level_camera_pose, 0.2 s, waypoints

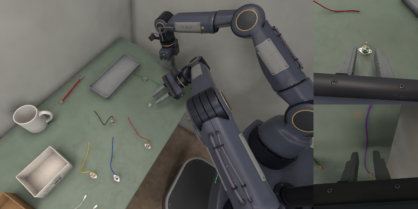R 132 654 618, 27 95 -14, 46 0 89, 24. L 54 651 412, -72 62 -31, -40 0 92, 30. Camera 1548, 7 86 50, 100 -8 0
R533664404527595486546500589024 L513663353428562469460500592030

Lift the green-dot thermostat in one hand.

L513663353428563469460500592030
